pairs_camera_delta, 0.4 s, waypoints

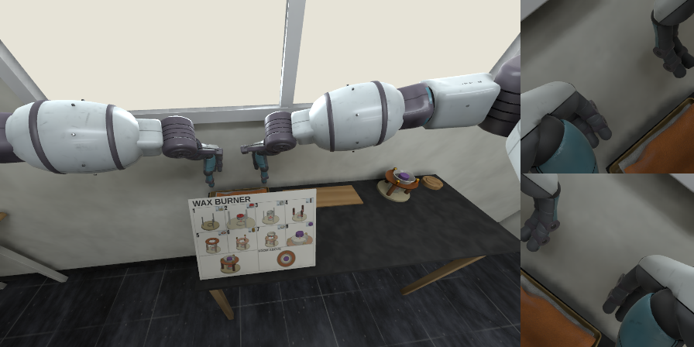R 4 -7 681, 0 76 65, -25 -62 74, 65, tips 21 16 153, 30 101 155, 6 101 155. L -176 5 667, 0 76 65, -7 65 -76, 65, tips 21 -15 153, 30 -101 155, 6 -101 155. Base. Head -5 42. Camera 694, 0 -74 -67

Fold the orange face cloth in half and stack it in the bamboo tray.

R: position x=+4 y=-20 z=-26 rotation rx=-0.1 ry=+0.0 rz=-0.1 grip=+7 thumb thumb_x=+0 thumb_y=-3 thumb_z=+0 index index_x=+0 index_y=+3 index_z=+0 middle middle_x=+0 middle_y=+2 middle_z=+0 | L: position x=-3 y=-20 z=-27 rotation rx=-0.1 ry=+0.0 rz=+0.0 grip=+6 thumb thumb_x=+0 thumb_y=+2 thumb_z=+0 index index_x=+0 index_y=-2 index_z=+0 middle middle_x=+0 middle_y=-2 middle_z=+0 | base forward=+0 left=+0 turn_left=+0.0
